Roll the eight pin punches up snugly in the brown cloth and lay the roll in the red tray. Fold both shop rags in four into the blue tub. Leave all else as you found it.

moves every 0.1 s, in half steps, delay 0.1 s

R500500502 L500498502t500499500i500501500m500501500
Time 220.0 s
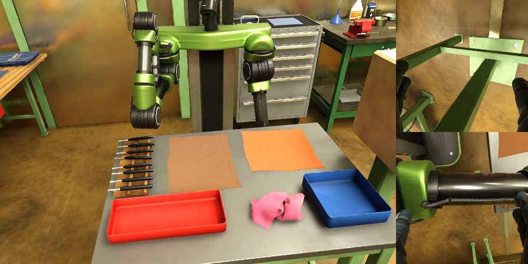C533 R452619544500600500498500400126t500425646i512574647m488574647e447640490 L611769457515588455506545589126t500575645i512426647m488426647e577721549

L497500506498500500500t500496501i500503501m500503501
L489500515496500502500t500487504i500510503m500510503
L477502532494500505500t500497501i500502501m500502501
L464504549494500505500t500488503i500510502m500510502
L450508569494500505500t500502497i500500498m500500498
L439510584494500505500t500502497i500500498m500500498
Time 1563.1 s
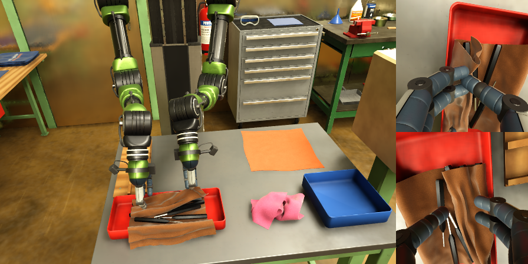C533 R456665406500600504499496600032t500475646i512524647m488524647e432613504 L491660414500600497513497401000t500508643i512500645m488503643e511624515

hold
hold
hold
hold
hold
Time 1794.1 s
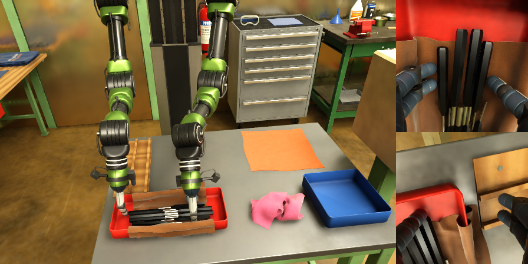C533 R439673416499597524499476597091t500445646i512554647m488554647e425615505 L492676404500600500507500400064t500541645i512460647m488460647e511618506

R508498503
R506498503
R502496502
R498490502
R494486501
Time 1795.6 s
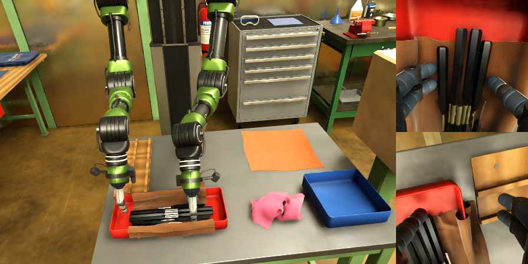C533 R440669415500597523499477597089t500446646i512553647m488553647e425615505 L492675404500600500507500400064t500541645i512460647m488460647e511618506

R506474495494500501500i500498500 L500472502498500500500
R506478495494500501500t500503500m500497500 L500470502t500499500m500501500
R507484493494500501500t500502500i500498500m500498500 L500472502498500500500
R507490491494500501500t500502500m500498500 L500474502496500500500
R509494487492500501500t500506500i500495500m500495500 L502478500t500496500i500504500m500503500
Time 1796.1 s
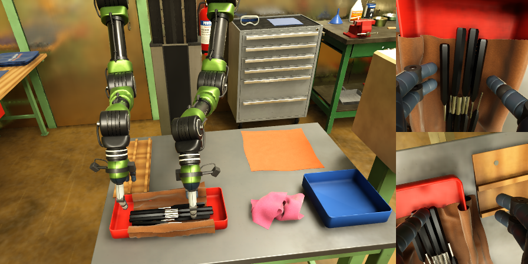C533 R441665414500598519499481598084t500449646i512551647m488550647e425616506 L492670404500600498508498400063t500540645i512461647m488460647e511618507

R511496485492500499500t500503500i500496500m500496500 L502482498496498498500t500499500i500501500m500501500
R512498481492500499500t500503500i500498500 L501482492496498498500t500496500i500503500m500503500
R514498479492500499500i500498500m500498500 L501484488494498499500t500499500i500501500m500501500
R516498475492500501500t500502500m500498500 L500486482
R518498474492500501500t500506500i500495500m500495500 L502488480494500501500m500501500
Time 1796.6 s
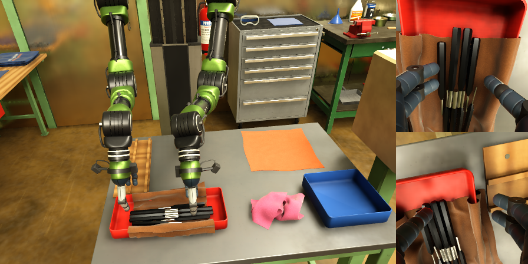C533 R443665410500599514499486599076t500453646i512547647m488546647e426615505 L492667402501600495508495400057t500537646i512463647m488463647e511618507

R518498472492500501500t500500499i500500499m500499500 L504488478494500501500
R517498470490500501500t500504500i500496500m500496500 L504488476494498501500t500499500i500501500
R517498468t500501500i500498500m500499500 L504488474494498501500m500501500
R517498470492500499500t500504500i500497500m500497500 L504490474494498499500
R517496468492500499500t500501500i500497500 L504492476494500499500t500496499i500503499m500503499
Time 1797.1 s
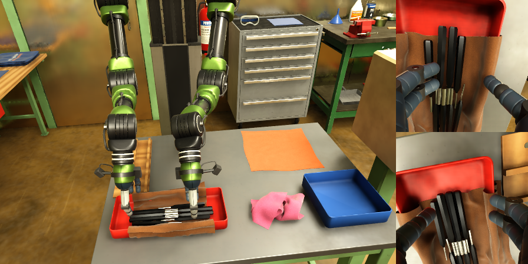C533 R447665404500600509499491600068t500457646i512543647m488542647e428612502 L493665397500600492509492401056t500537646i512464647m488464647e510616504

R519498470490500499500t500503500m500497500 L502494478494500499500t500497500i500504500m500503500
R519496470490500501500t500501500i500497500 L502498480494500501500i500502500m500502500
R520496474490500501500t500504500m500497500 L502500480494500501500t500494499i500505499m500505499
R518496476492498501500t500502500i500497500 L504500480492500501500t500499500i500501500m500501500
R518496478492498499500t500504500m500497500 L504500478492500499500t500496500i500504500m500503500
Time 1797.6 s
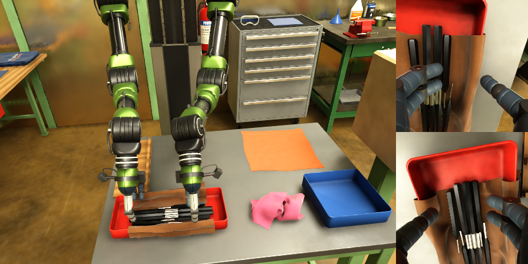C533 R450665397500600503499497600061t500461646i512539647m488539647e430607498 L493665392501599488509488401046t500531645i512468646m488468646e510613502

R518496478490500499500t500502500i500497500m500497500 L504504478492500499500t500498501m500502501
R517498482488500499500t500503500 L502504478492500499500t500498500i500501500m500502500
R519496482486500499500t500507499i500494499m500495499 L502506482t500494499i500504499m500505499
R519494484486500499500t500501500i500499500m500499500 L503502484492500499500t500495500i500505500m500505500
R521494486486500499500t500504500i500497500m500497500 L501502488
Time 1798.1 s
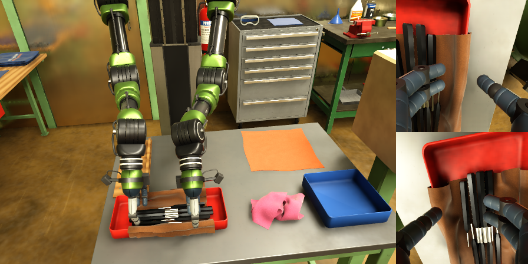C533 R454665393500600496499504600050t500467645i512534646m488534646e432605497 L494666387501599483509483402038t500527645i512472646m488472646e510611499

R521494486486500501500t500502500i500497500m500497500 L501502494492500499500t500501501i500500501m500500501
R521494486486500501500i500498500m500498500 L500500498t500497500i500502500m500503500
R519494486486500501500t500506499i500495500m500495500 Lt500499500i500502500
R517494486486500499500t500501500i500499500m500499500 Lt500496499i500503499m500503499
R515494489486500499500t500504500i500497500m500497500 Lt500501500i500501500m500501500
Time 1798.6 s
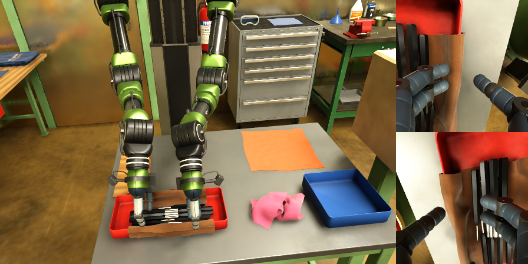C533 R458664389500599487499513599042t500471645i512531646m488530646e434605497 L494666385502598479509479403031t500524645i512476646m488476647e510611499

R513496491486500499500t500501500i500497500m500497500
R511496491486500499500t500502500i500498500m500498500
R509500491488500499500t500506499i500495499m500495499
R509502489t500501500i500499500m500499500
R507504489494500501500t500503500i500497500m500497500 L500498502
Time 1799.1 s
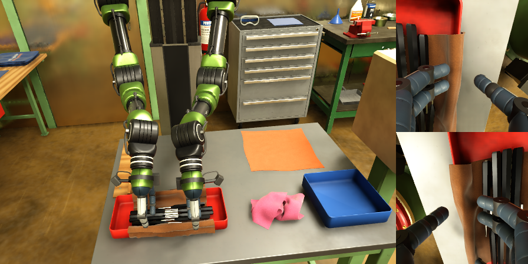C533 R461664386500597478499522597034t500476645i512527646m488526646e435607499 L494666385502598479509479403031t500524645i512476646m488476647e510611499

R507504489494500501500t500499501
R505508492494500501500t500502500
R505506492t500499500i500498500
R503506494494500501500t500503499m500498500
R502504496t500499500m500499500
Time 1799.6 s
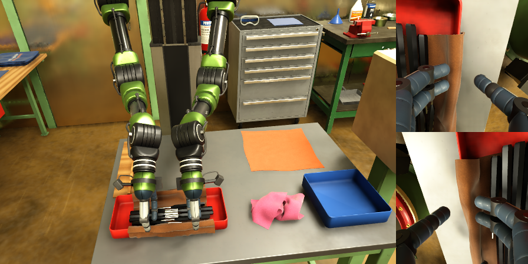C533 R462665383500597475499525597031t500476645i512524646m488524646e436605497 L494666385502598479509479403031t500524645i512476646m488476647e510611499

hold
hold
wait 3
L500500502
R498502504 L500504502
R498504504 L500506502
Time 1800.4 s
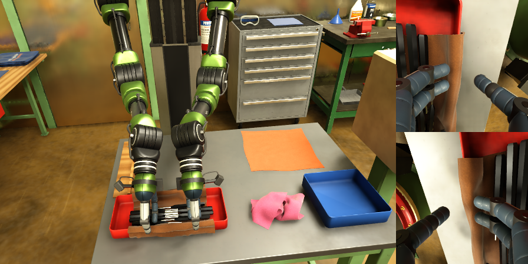C533 R462666383500596473499527596031t500475645i512523646m488523646e436604497 L494666385502598479509479403031t500524645i512476646m488476647e510611499

R498506504t500503500i500498500m500498500 L500508502
R498506504t500499500i500501500m500501500 L500510504
R498506504t500503500i500497500m500498500 L500512504
R498508504t500500501i500500501m500501500 L500514504
R498508504 L498514502
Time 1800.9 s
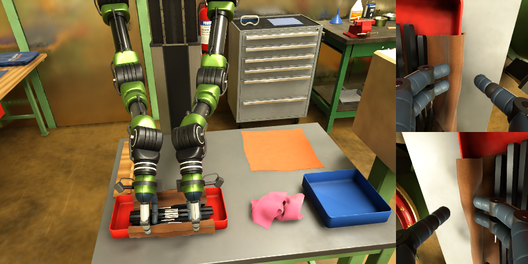C533 R462667383500596473499527596029t500476645i512523646m488523646e436604497 L494668385502598479509479403031t500524645i512476646m488476647e510611499

R498508504t500499500i500501500m500501500 L498512502
R499506506 L498510502
R499506506 L500510504
L500506504
R500502504 L500504502
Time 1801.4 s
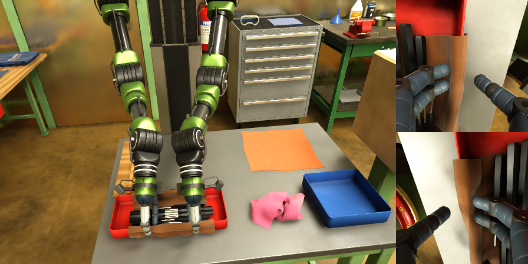C533 R462669383500596473499527596029t500476645i512523647m488523646e436604497 L494671385502598479509479403031t500524645i512476646m488476647e510611499

hold
L500500502
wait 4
L500496504
hold
hold
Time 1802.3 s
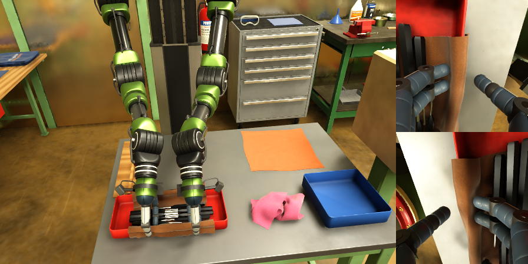C533 R462670383500596473499527596030t500476645i512523646m488523646e436604497 L494672385502598479509479403031t500524645i512476646m488476647e510611499

L500498504
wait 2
L500494504
R498496504 L500490504
R498494504 L498486504
L498482504
R498494504 L498484504
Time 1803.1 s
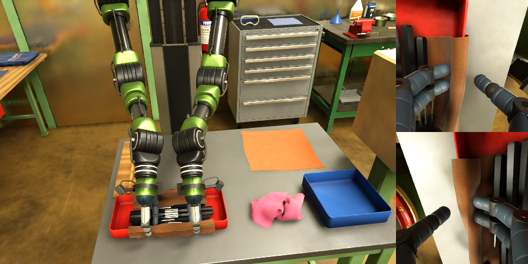C533 R462670383500596473499527596030t500476645i512523646m488523646e436604497 L494671386502598479509479403031t500524645i512476646m488476647e510611499

L500486504
R498496502 L500490500
R500496500
R500498498 L500496498
R500498498 L502498498
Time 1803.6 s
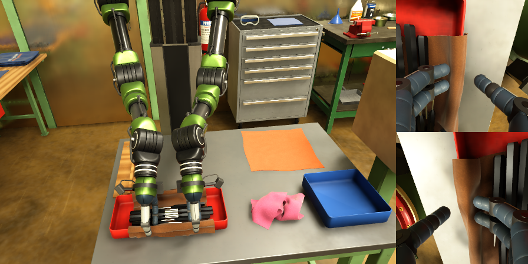C533 R462669383500596473499527596030t500476645i512523646m488523646e436604497 L494669386502598479509479403031t500524645i512476646m488476647e510611499

R500500500 L502500498
R498500500 L500504500
R498502502 L500506502
R498502502 L500508504
R500504504 L500510504
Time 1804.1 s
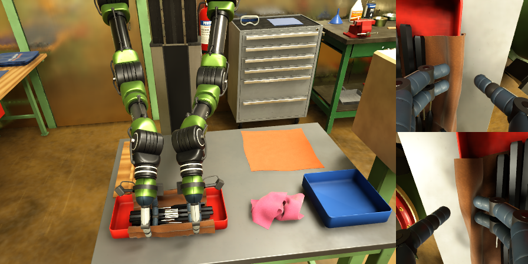C533 R462670382500596473499527596030t500476645i512523646m488523646e436602496 L494670385502598479509479403031t500524645i512476646m488476647e510610499

R500506504 L500510502
R498506504 L500510502
R498504504 L500508502
R498502504 L500508504
hold
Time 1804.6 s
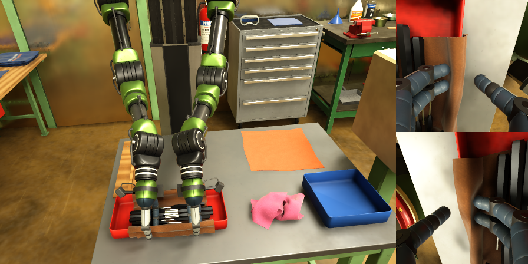C533 R462672382500596473499527596030t500476645i512523646m488523646e437602495 L494672385502598479509479403031t500524645i512476646m488476647e510610498

R499500508 L499500506
R499498510 L499498508
R497498512
R499496508
hold
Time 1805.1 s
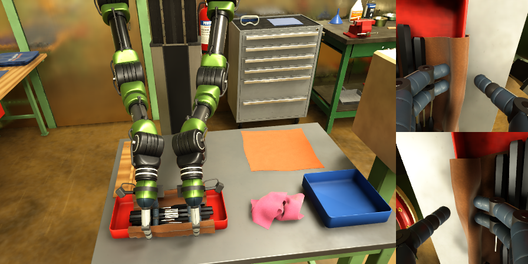C533 R462672383500596473499527596030t500476645i512523646m488523646e437603496 L494673385502598479509479403031t500524645i512476646m488476647e510611499

hold
R498498504t500502500i500498500m500498500 L500498504
R499498506t500503499
R497498508t500503500i500497500
R497498510t500502500i500499500
R497498510t500505499i500496499m500497499
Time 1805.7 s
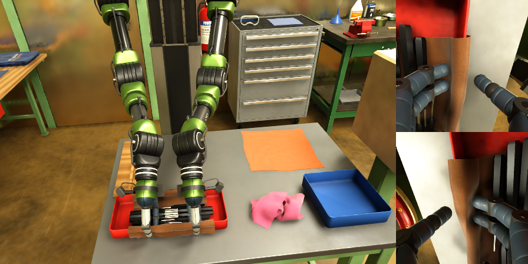C533 R462672383500596473499527596025t500479645i512521646m488522646e436604497 L494673386502598479509479403031t500524645i512476646m488476647e510611499

Rt500502500i500497500m500496500
R499498506
Rm500500501
Rt500506498i500496499m500497499
Rt500510497i500493498m500494498
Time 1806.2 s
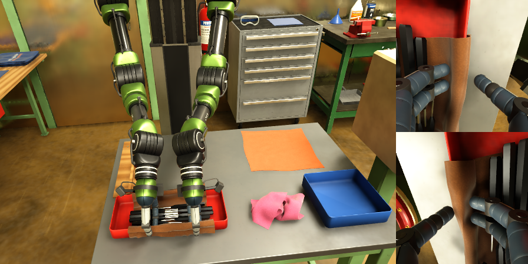C533 R462672384500596473499527596020t500481645i512518646m488518646e436605498 L494673386502598479509479403031t500524645i512476646m488476647e510611499

Rt500510497i500493498m500493498
Ri500495498
Rt500502500i500498500m500498500
Rt500500501i500500501m500501501
Rt500499501i500501501m500502501
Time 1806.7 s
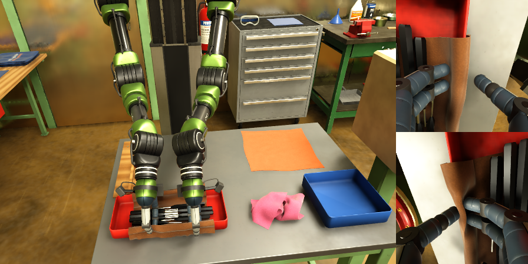C533 R462672384500596473499527596005t500490643i512511644m488512644e436605498 L494673386502598479509479403031t500524645i512476646m488476647e510611499

Rt500499501i500501501
Ri500501501m500501501
R499498506
hold
R499496508
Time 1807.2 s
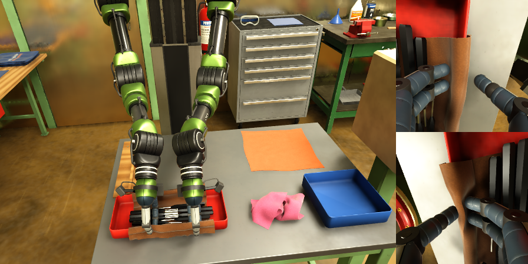C533 R462672385500596473499527596008t500488644i512512646m488514646e436605498 L494673386502598479509479403031t500524645i512476646m488476647e510611499

R499496506
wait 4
R498496504
R498494504
R498490504
R498488504
